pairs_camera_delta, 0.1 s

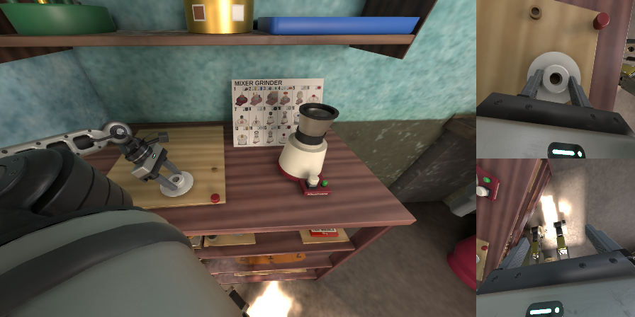R 332 86 172, 0 75 66, 75 44 -50, 110. L -209 70 525, 50 64 59, 4 66 -75, 51. Head 42 42. Camera 435, 0 -75 -66

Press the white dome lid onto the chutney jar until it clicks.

R: rotation rx=+0.0 ry=+0.1 rz=+0.1 | L: position x=+0 y=-2 z=-1 grip=-10 | head pan=-0.1 tilt=+0.0
